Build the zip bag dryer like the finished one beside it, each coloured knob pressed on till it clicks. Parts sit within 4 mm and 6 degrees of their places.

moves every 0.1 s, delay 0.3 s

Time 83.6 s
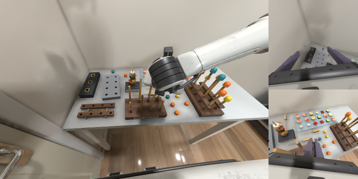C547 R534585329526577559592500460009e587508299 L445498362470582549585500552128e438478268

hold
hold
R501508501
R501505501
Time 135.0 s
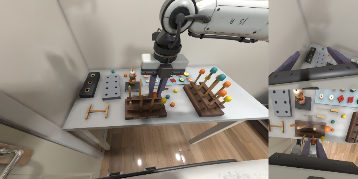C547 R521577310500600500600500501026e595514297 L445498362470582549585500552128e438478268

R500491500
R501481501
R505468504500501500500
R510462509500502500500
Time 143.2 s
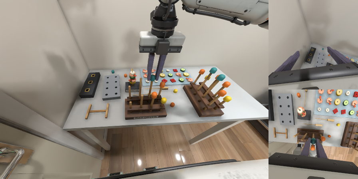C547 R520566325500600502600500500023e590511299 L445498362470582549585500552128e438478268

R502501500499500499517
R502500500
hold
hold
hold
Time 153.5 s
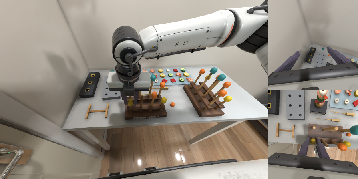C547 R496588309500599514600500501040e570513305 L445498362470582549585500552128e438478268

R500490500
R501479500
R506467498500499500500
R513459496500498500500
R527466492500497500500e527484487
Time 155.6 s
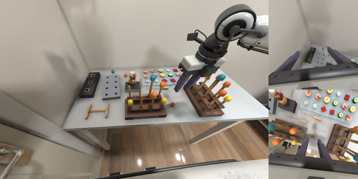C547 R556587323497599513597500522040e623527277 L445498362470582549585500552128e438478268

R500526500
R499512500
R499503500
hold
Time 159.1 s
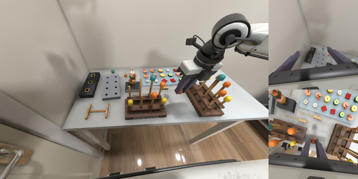C547 R554579322497599514598500521023e621524279 L445498362470582549585500552128e438478268

R452489487500506500500e464479525
R450495486500506500500e461482524
R449498486500506501500e458484522
R450499486500507501500e457485519
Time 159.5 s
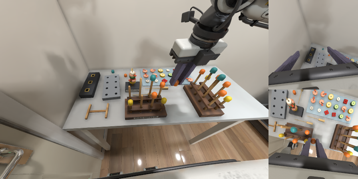C547 R538566318499599514599499514023e607513289 L445498362470582549585500552128e438478268

R453500487499506501500e458487515
R467505491500504501500
R483509496500502501500
R494507498
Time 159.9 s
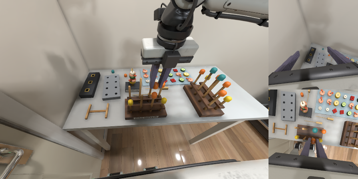C547 R515565311500599514600499504023e587506298 L445498362470582549585500552128e438478268

hold
hold
R500500500
R500501500
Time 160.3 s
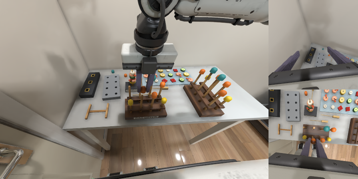C547 R508568309500599514600500501023e583506299 L445498362470582549585500552128e438478268

R499506500
R499511500
R499513500
R500514500
R500511500
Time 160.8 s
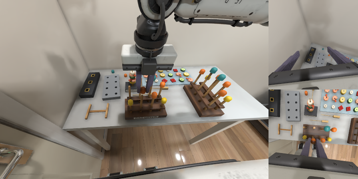C547 R508569309500599514600500501023e583507300 L445498362470582549585500552128e438478268

R500507500
R500504500
hold
hold
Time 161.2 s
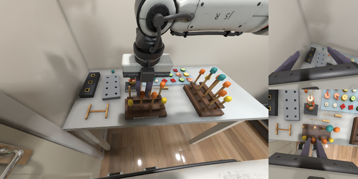C547 R508575310500599514600500501023e583510301 L445498362470582549585500552128e438478268

hold
R500502500
R500505500
R500507500
R500508500
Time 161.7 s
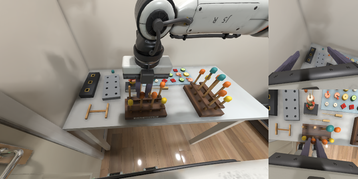C547 R508575310500599514600500501023e583510301 L445498362470582549585500552128e438478268

R501511500
R501513500
R501514499
hold
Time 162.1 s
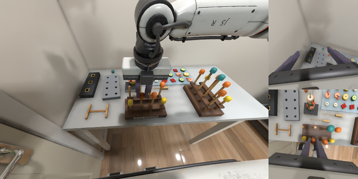C547 R508576310500599515600500501023e583511301 L445498362470582549585500552128e438478268

hold
hold
R502509499
R503506499
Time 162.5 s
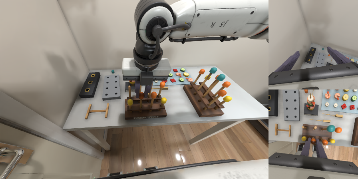C547 R507577310499599515600501501023e583511302 L445498362470582549585500552128e438478268

R502503500
R502500500499500500517
hold
R501500499
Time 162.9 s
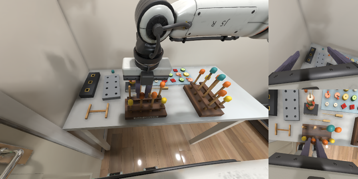C547 R508576310500599514600500501023e583511301 L445498362470582549585500552128e438478268

hold
R500498500 L501502501500501500460
R500491500 L505509504500504500460
R500481501e500488495 L510518509500507500460
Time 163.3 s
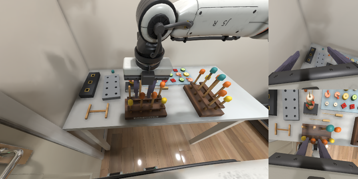C547 R508576309500599514600500501040e584511301 L445498362470582549585500552128e438478268

R504469503501499500500 L516531514499512500500
R511461506503498500500 L522541519499516500460
R523466512506495501500 L524544521499518499460e486510510
R533475518508492502500 L525544521499518499469e489512512
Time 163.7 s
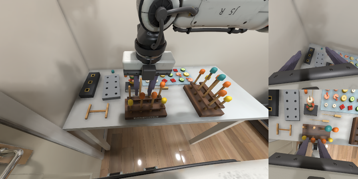C547 R509568310500599515600500502040e585506299 L449506365475582551591501542090e434479269

R540486521510491502500 L525544520499518500500e491516515
R543494522511490502500 L525545520499518500500e494519517
R543497522511490502500 L525545520499518499500e496522518
R543497522510491502500 L525544520499518499500e498525519
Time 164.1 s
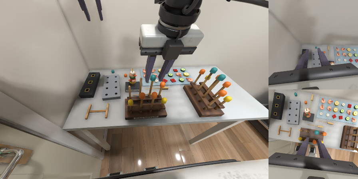C547 R523556317495596526599502512040e599506292 L460526375490583555599501516040e429485274

R542496523510490502500 L524544519499518500500e501527519
R542496523511490502500 L524545519500517500500e504529519
R543497522511491502500 L522547517500516500500e505531518
R541496520511491502500 L519547515499514500500e506532515
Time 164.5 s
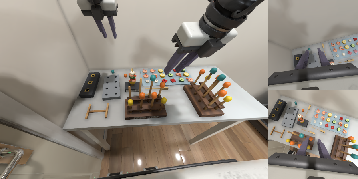C547 R542555327485591540596503528040e619517278 L471546383506584553599501488040e429496283

R531497516508493501500 L515549512499511499500e505531514
R520498511505495500500 L512551509500509499500
R509499506503497500500 L508552507500507500500
R503500501 L505552505500504500500
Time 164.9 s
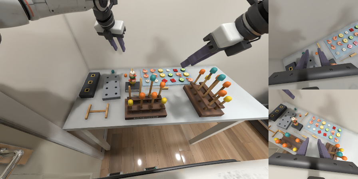C547 R559553336477583550591501541040e631527262 L480568390517585550594500467040e432510291

L503552502e501524505
L501551500e501522504
L500540500e501520503
L500527500e502513502
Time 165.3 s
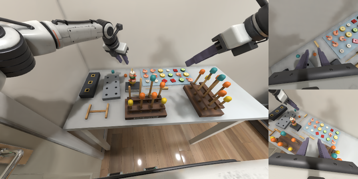C547 R561553337475582552590500543040e632528259 L483591392521585548592500461040e433523294

L499514500
hold
R500500500
hold
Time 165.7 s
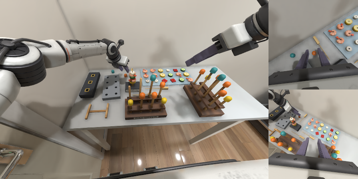C547 R561553337475582552590500543040e632528260 L483604392521585548592500461040e434529295

L500501500500501500500
L501509500
L501517500
L501521500
L500519500501500500500
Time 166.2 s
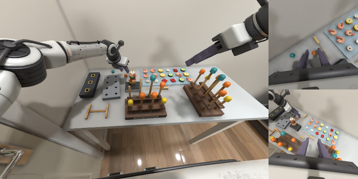C547 R561553337475582552590500543040e632528260 L482605392521585548592500460040e434530295

L500511500
hold
hold
L500500500500500500460
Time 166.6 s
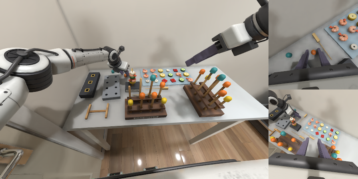C547 R561553337475582552590500543040e632528260 L483613392521585549592500460040e434535296

hold
hold
hold
hold
hold
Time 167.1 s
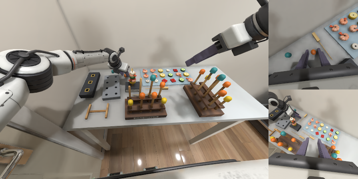C547 R561553337475582552590500543040e632528260 L483613392521585549592500460028e434535296

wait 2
L500491500
L500480500
L499467499
L500456499e497474498
